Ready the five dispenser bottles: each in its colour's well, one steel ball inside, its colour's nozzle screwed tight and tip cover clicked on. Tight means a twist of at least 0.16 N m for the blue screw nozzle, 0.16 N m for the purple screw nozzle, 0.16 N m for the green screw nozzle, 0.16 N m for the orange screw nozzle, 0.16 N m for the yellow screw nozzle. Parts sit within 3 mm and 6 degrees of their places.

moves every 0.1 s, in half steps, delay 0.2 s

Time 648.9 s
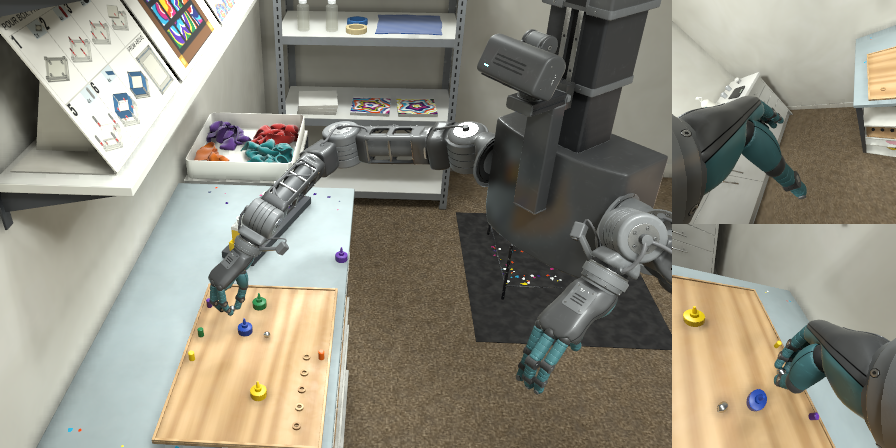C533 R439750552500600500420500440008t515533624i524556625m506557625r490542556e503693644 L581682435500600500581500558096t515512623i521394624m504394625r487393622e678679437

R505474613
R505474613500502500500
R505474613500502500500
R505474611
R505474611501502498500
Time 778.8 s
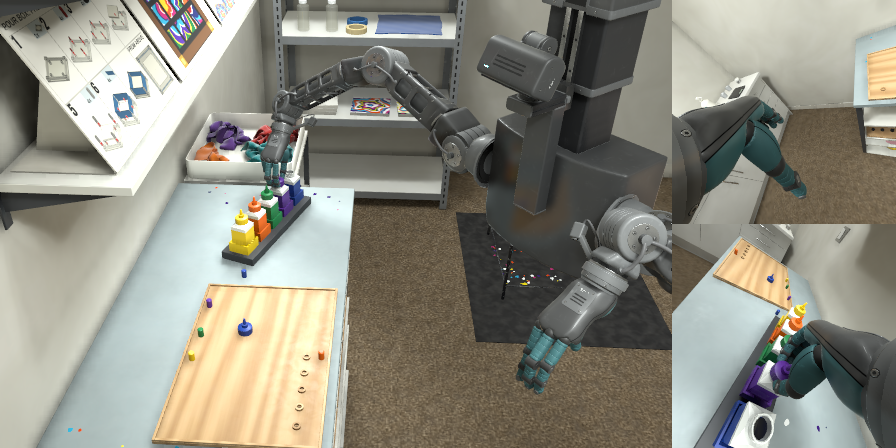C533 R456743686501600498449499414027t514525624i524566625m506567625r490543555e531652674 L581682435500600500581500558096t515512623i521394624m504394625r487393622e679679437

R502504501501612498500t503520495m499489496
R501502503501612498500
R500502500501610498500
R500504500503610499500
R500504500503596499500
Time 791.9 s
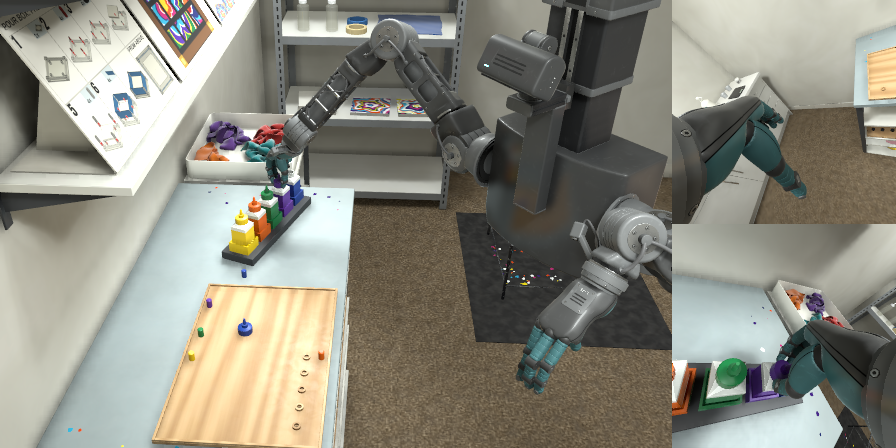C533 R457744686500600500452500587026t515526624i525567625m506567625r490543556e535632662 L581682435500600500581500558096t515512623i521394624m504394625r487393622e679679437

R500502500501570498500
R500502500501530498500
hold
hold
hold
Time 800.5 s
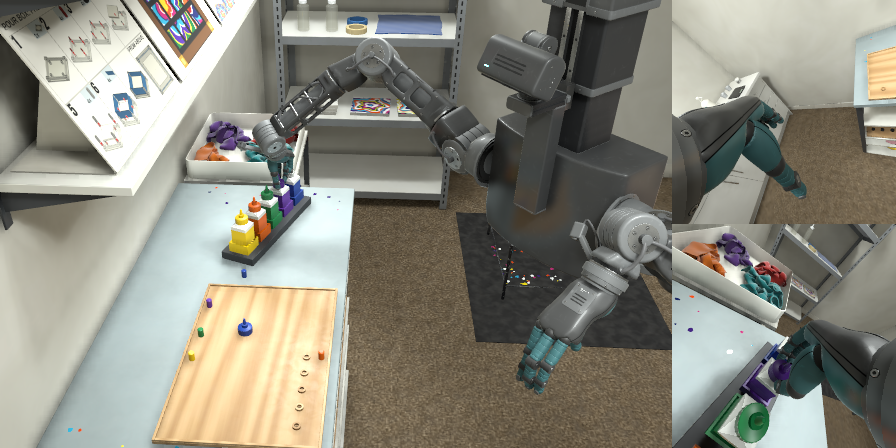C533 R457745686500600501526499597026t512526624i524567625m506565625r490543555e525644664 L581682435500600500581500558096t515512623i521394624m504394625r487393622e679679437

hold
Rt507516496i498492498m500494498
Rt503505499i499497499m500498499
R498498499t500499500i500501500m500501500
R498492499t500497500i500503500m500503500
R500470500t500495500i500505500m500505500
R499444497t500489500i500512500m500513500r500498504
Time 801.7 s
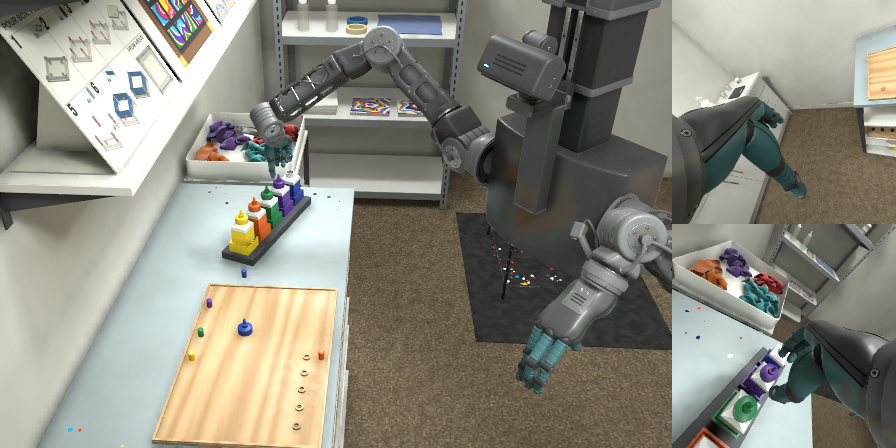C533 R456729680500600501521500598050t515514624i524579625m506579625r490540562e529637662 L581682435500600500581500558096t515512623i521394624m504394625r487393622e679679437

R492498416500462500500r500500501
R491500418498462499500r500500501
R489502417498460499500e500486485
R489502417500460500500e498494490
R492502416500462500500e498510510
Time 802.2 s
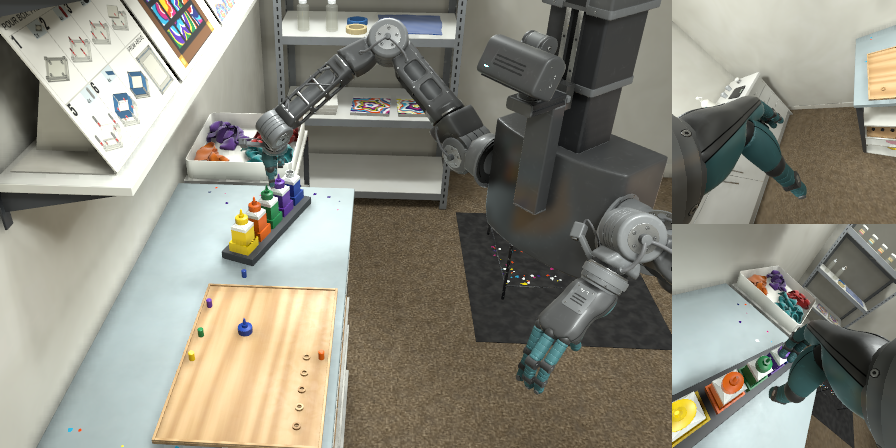C533 R454727659500600501487499599051t515514624i524579625m506579625r490540566e531631658 L581682435500600500581500558096t515512623i521394624m504394625r487393622e679679437

R492506416498462499500e495518513
R489510417497462501500e489510500
R489516417500462500500
R492518416500462500500
R492524416500462500500
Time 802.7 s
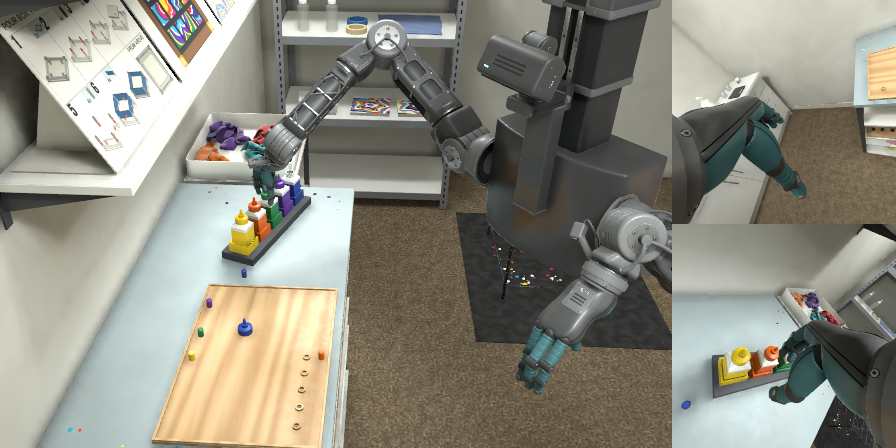C533 R452729637500600500453500588051t515514624i524579625m506579625r490540566e530633658 L581682435500600500581500558096t515512623i521394624m504394625r487393622e679679437

R491524418497460501500
R491526418498460499500
R489524417498462499500e473508471
R490526415500462500500
R490524415499462502500
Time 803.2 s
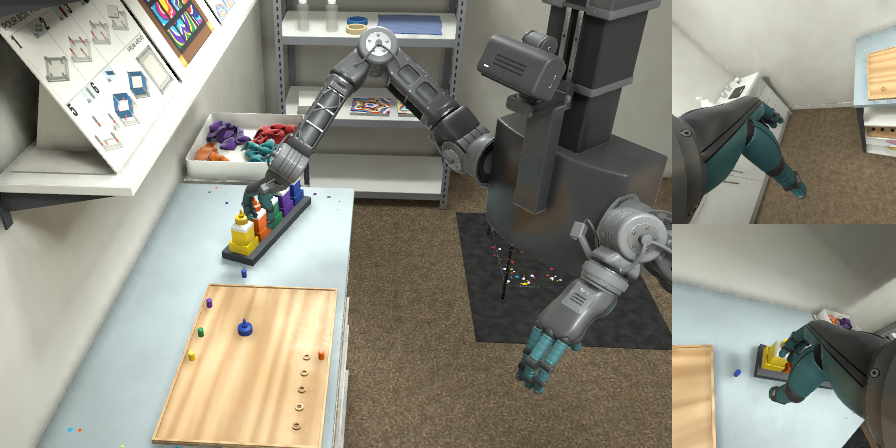C533 R450735616501600501426500567051t515514624i524579625m506579625r490540566e523635653 L581682435500600500581500558096t515512623i521394624m504394625r487393622e679679437

R491526418497462501500
R491524418498462499500
R491526418500462500500
R490526415499460502500e470530479
R492526416497460501500e472532479
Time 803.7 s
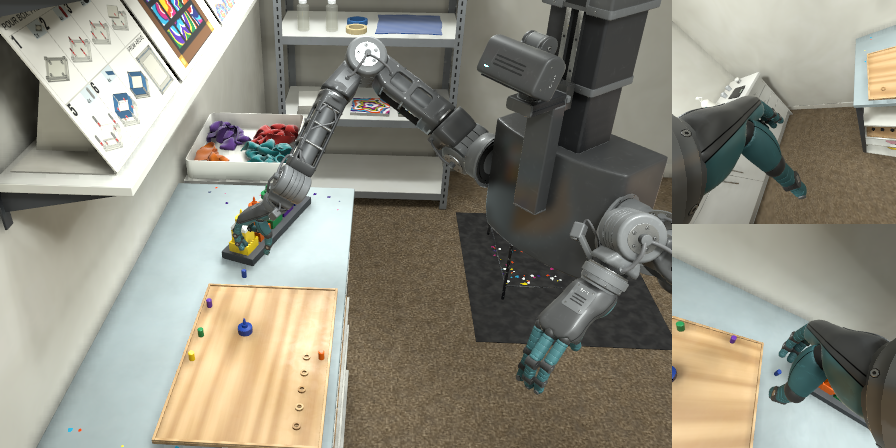C533 R448742594501600501407500538051t515514624i524579625m506579625r490540566e516638644 L581682435500600500581500558096t515512623i521394624m504394625r487393622e679679437

R491524418498462499500e473526471
R489522417500462500500e473530471
R489524417499462502500e473534471
R490528420497462501500
R491530423498462499500
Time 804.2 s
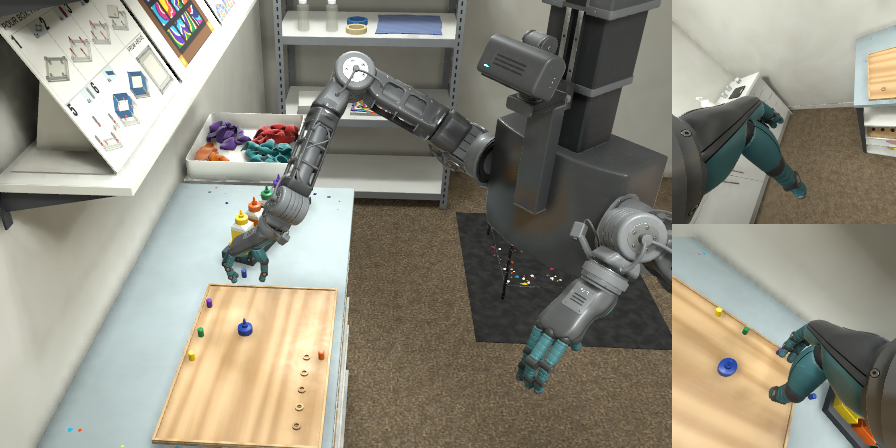C533 R446748572500600501400500504051t515514624i524579625m506579625r490540566e509645636 L581682435500600500581500558096t515512623i521394624m504394625r487393622e679679437

R493536439500472500500
R495538461499482502500
R499526482
R499510493498496499500
hold
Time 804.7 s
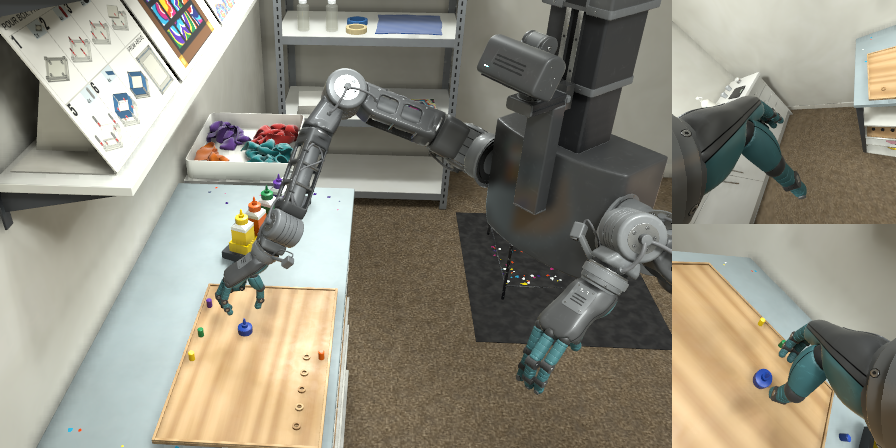C533 R445757557500600500402500479051t515514624i524579625m506579625r490540566e503651625 L581682435500600500581500558096t515512623i521394624m504394625r487393622e679679437

hold
hold
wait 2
R502518496
R503534493501500503500
R503544493
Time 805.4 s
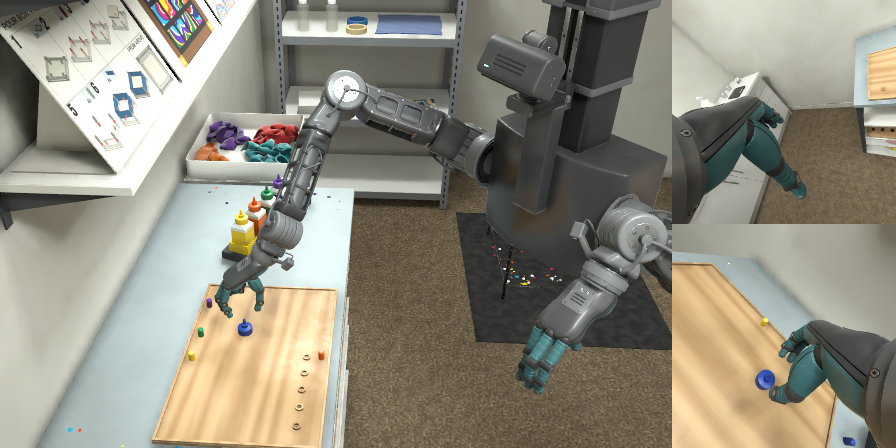C533 R444757556500600500402500478051t515514624i524579625m506579625r490540566e503652625 L581682435500600500581500558096t515512623i521394624m504394625r487393622e679679437

R502544496
R500542500
R501534498t500506500i500494500m500495500
R500522500t500512500i500488500m500489500
R500510500t500512500i500488500m500489500
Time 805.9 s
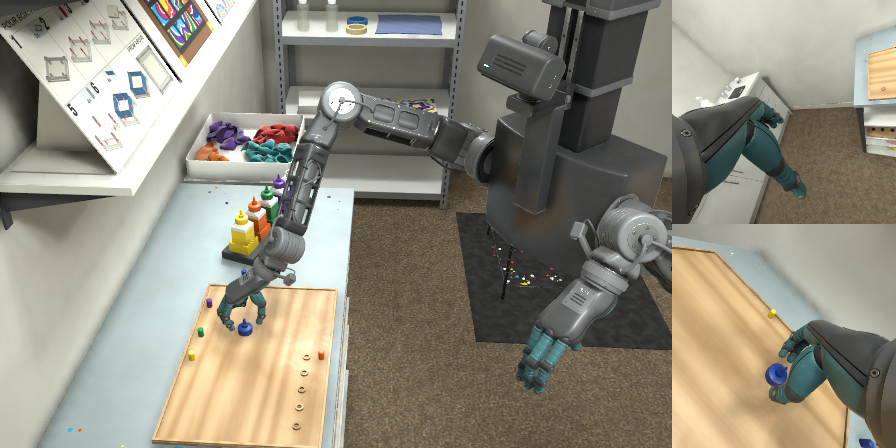C533 R445768555499600500402500478051t515514624i524579625m506579625r490540566e501658621 L581682435500600500581500558096t515512623i521394624m504394625r487393622e679679437

Rt500511500i500488500m500489500
Rt500504500i499500500
Rt501506498i499498499m500499499r500500499
Rt502515495i498494497m500496497r500500497
Rt501517495i499492498m500494497
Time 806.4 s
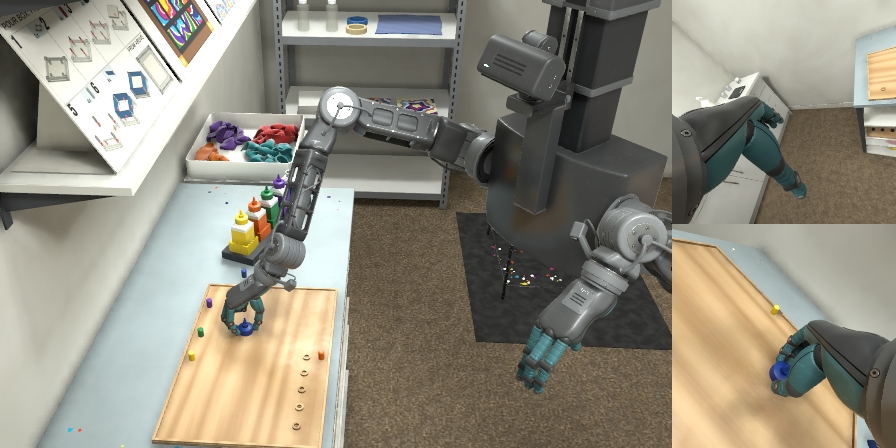C533 R445770555499600500403499478029t515523625i524567626m506567626r490540566e500660620 L581682435500600500581500558096t515512623i521394624m504394625r487393622e679679437

Rt501512497i499493498m500495498r500500497
Rt501513497i499491498m500493498r500500497
Rt501514497
Rr500500497
Rt501515496m500493498
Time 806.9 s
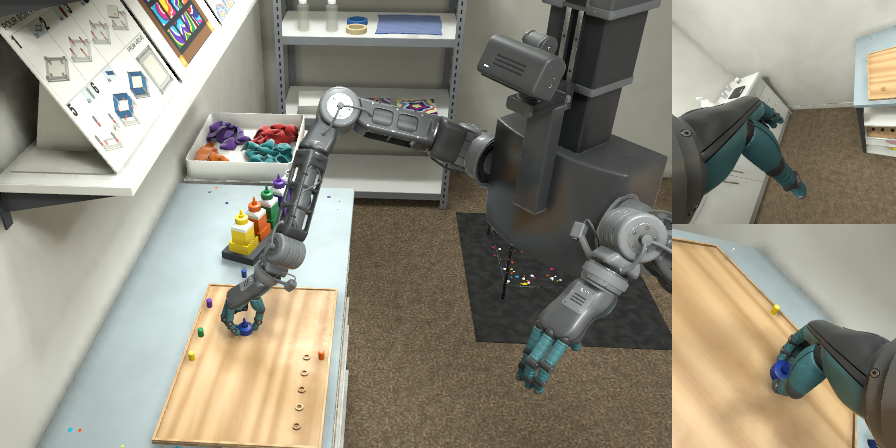C533 R445771555499600500402499478028t515525624i524568625m506568625r490540562e500660620 L581682435500600500581500558096t515512623i521394624m504394625r487393622e679679437

R499496502t501516496r500501497
R501476509500498500500t501517496
R502452520500496500500i499491498m500492497r500501498
R504440552500490500500r500501499
R510442580501482498500t501517495r500501499e535458593
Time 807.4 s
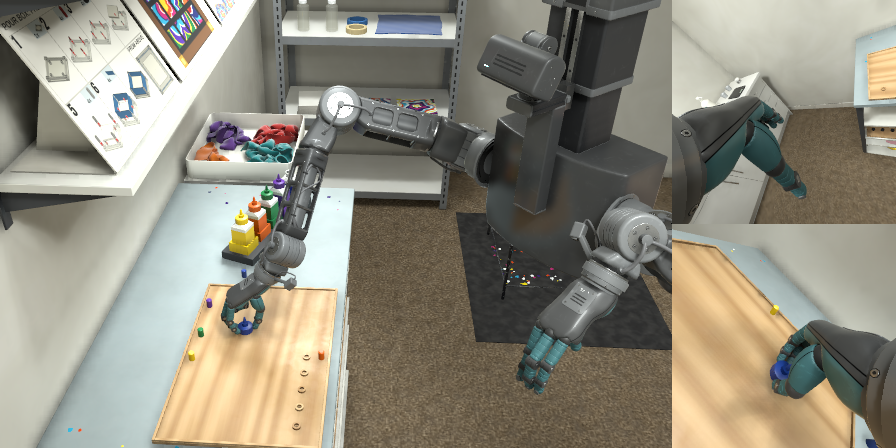C533 R445769556499600500403499477027t515525624i524567625m506568625r490541558e500659621 L581682435500600500581500558096t515512623i521394624m504394625r487393622e679679437

R514450601501478498500t501519495i498490498m500491497r500501499e544464606
R515456604500478500500t502520494i498490497e553470605
R517460605500478500500
R516460600501478498500
R514466586501480498500
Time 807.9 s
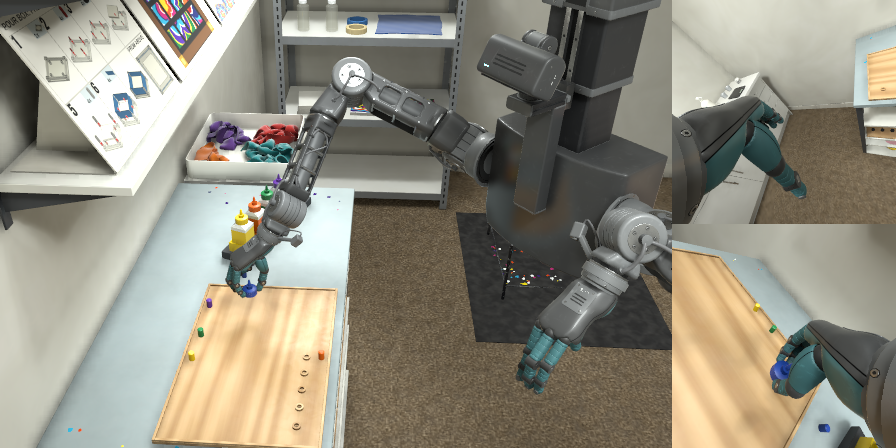C533 R447755576499600500407499463027t515525624i524567625m506568625r490543556e510650645 L581682435500600500581500558096t515512623i521394624m504394625r487393622e679679437

R510472574503484499500
R511474567503486499500e533428473
R507474561502490501500e532452492
R502476553500492500500e534500543
R506484548500492500500e539540584
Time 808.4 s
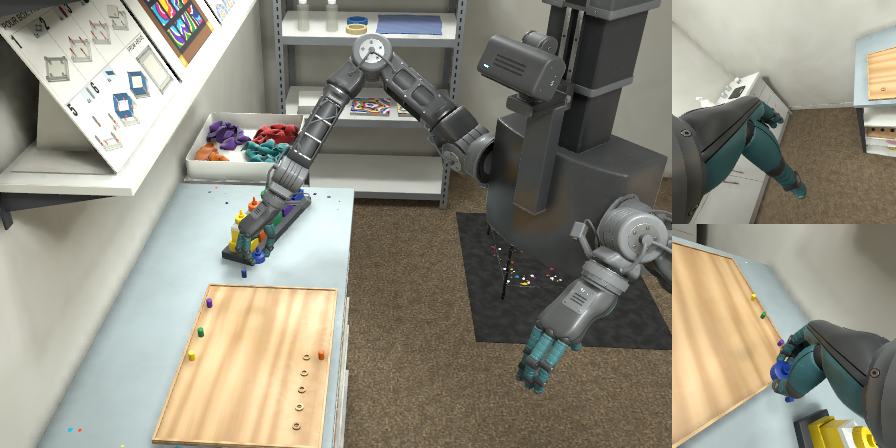C533 R451746597500600500415500448027t515526624i524567625m506568625r490543556e522637653 L581682435500600500581500558096t515512623i521394624m504394625r487393622e679679437

R507484544501490498500e540552586
R507484544503488499500
R507478555502486501500
R511474567500486500500
R513470577501484498500
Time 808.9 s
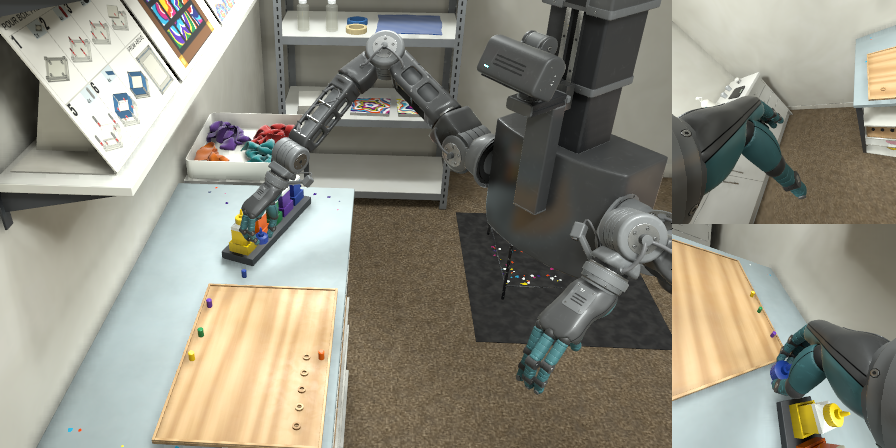C533 R452741610500600500419500441027t515526624i524567625m506568625r490543556e532644669 L581682435500600500581500558096t515512623i521394624m504394625r487393622e679679437

R513464588501480498500
R514462599500478500500
R516462607500476500500
R515466608502476501500
R515476608502476501500e532516518
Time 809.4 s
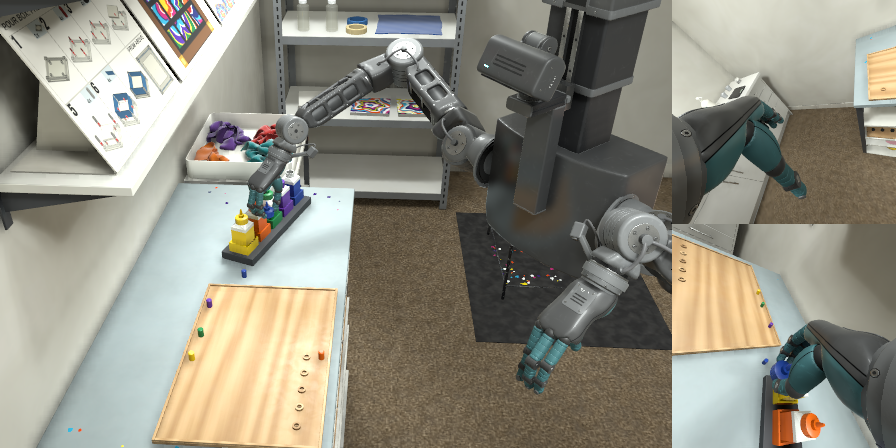C533 R455733631500600500430500429027t515526624i524567625m506568625r490543556e547653684 L581682435500600500581500558096t515512623i521394624m504394625r487393622e679679437

R516486611501476498500e521516513
R515494613501476498500
R515498613501476498500
R516500611502476501500
R516500611502476501500
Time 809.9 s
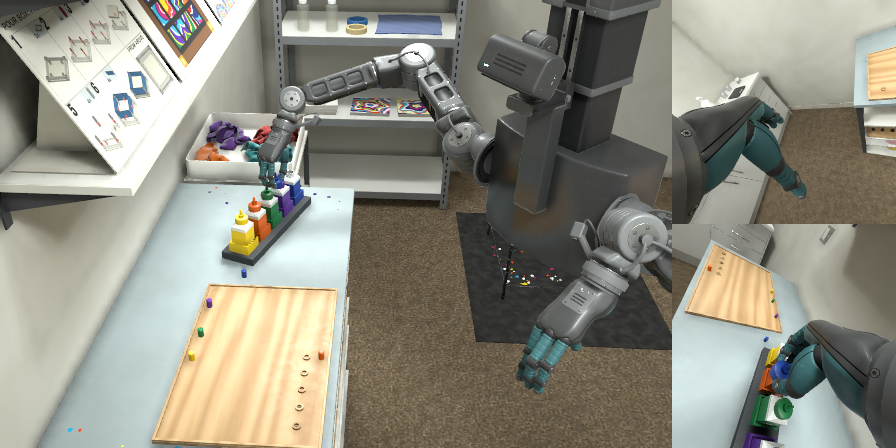C533 R458727660500600500446500416027t515526624i524567625m506568625r490543556e555658689 L581682435500600500581500558096t515512623i521394624m504394625r487393622e679679437

R517502614503474499500
R516506611501476498500e464540498
R515516608501476498500e456542490
R512528594503480499500e451544488
R507542560503488499500e457530488
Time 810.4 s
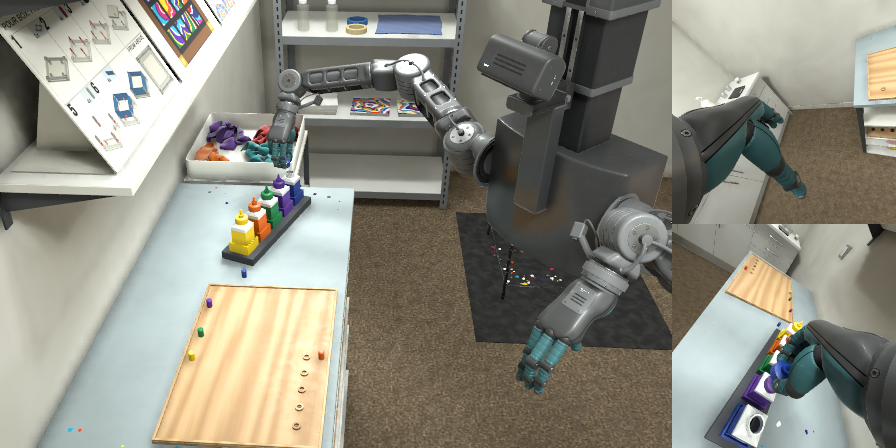C533 R462728689500600500466500406027t515526624i524567625m506568625r490543556e551666690 L581682435500600500581500558096t515512623i521394624m504394625r487393622e679679437

R504546526503494499500
R501534507
hold
hold
R500502500
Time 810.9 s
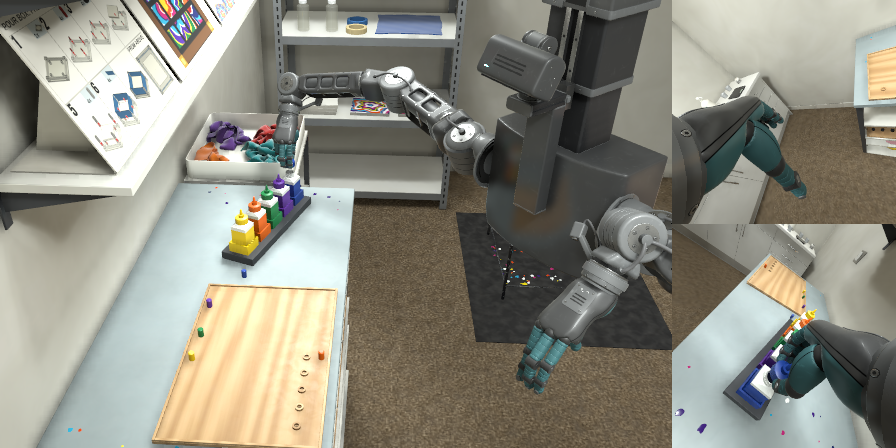C533 R464736703500600500477500403027t515526624i524567625m506568625r490543556e542673687 L581682435500600500581500558096t515512623i521394624m504394625r487393622e679679437

hold
R500500500
hold
hold
Rm500490496
hold
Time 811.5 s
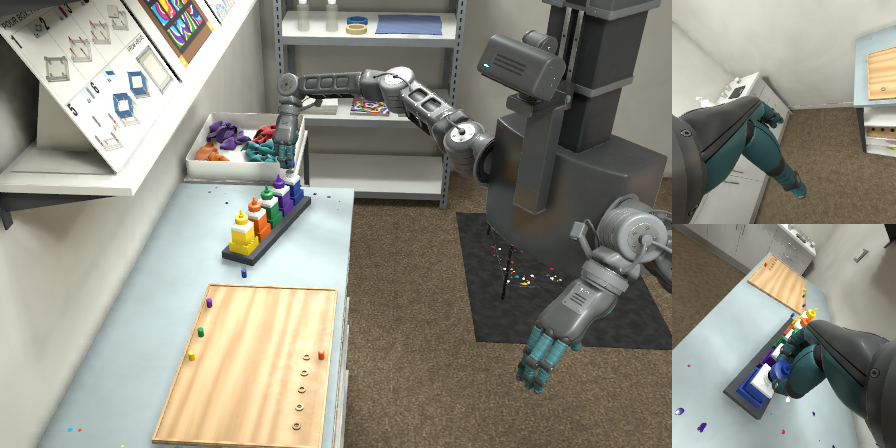C533 R463737703500600501476501403027t515526624i524567625m506568625r490543556e542673687 L581682435500600500581500558096t515512623i521394624m504394625r487393622e679679437

Re505516504
hold
Re507526505
hold
Re505524504
hold
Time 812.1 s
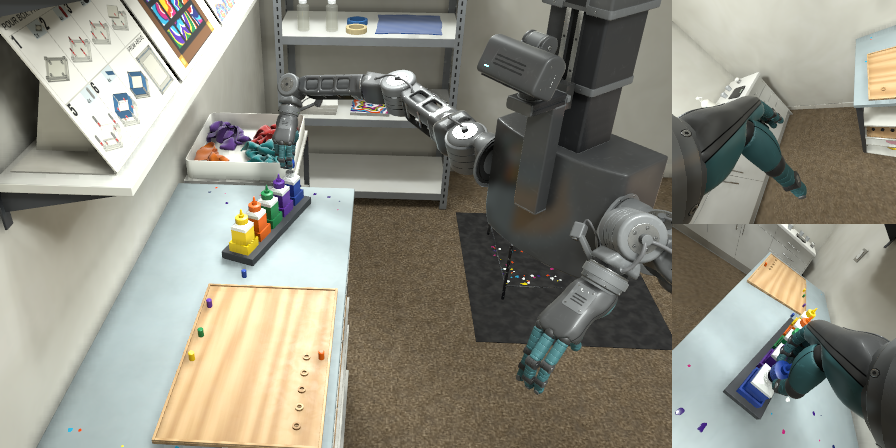C533 R464737703500600501476501403027t515526624i524567625m506568625r490543556e543677688 L581682435500600500581500558096t515512623i521394624m504394625r487393622e679679437

R500502500e502522501 Le501500498
Re501524498
Re501526498
hold
Re503520499
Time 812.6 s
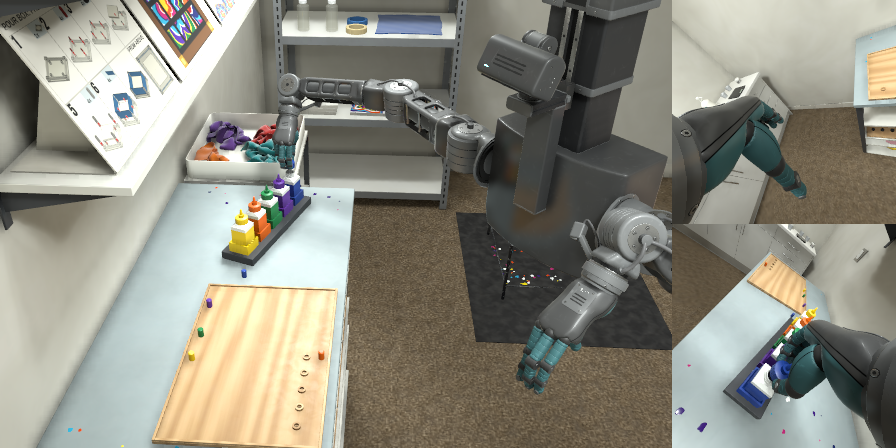C533 R463737703500600501476501403027t515526624i524567625m506568625r490543556e544682688 L581682435500600500581500558096t515512623i521394624m504394625r487393622e678679437

hold
R501500498498500499500e502526496
Re497522497
hold
hold
